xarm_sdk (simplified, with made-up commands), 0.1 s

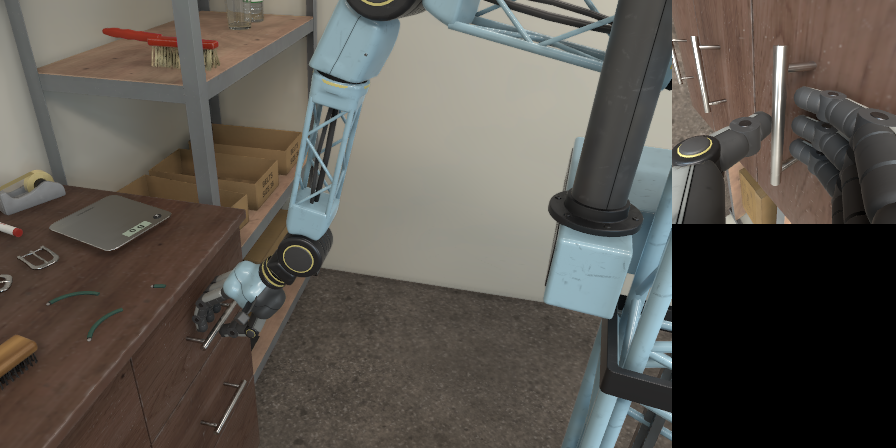R 67 804 85, -11 66 -74, -12 73 67, 19, tips 0 -23 176, 30 19 177, 0 19 177, -30 18 178. Camera -624 248 806, 79 35 -50, 40 -92 0
arm.set_servo_cartesian([66.8, 804.3, 84.7, 137.8, -0.2, -170.7])
arm.set_gripper_position(105)
arm.move_thumb(0.0, -23.4, 175.8)
arm.move_index(30.3, 18.8, 177.4)
arm.move_middle(0.0, 18.7, 177.3)
arm.move_ring(-30.3, 18.4, 177.7)

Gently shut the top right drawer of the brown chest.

arm.set_servo_cartesian([67.8, 802.8, 86.3, 137.9, -0.2, -170.7])
arm.set_gripper_position(123)
arm.move_thumb(0.0, -25.4, 174.8)
arm.move_index(30.3, 22.8, 177.4)
arm.move_middle(0.0, 22.7, 177.3)
arm.move_ring(-30.3, 22.4, 177.7)
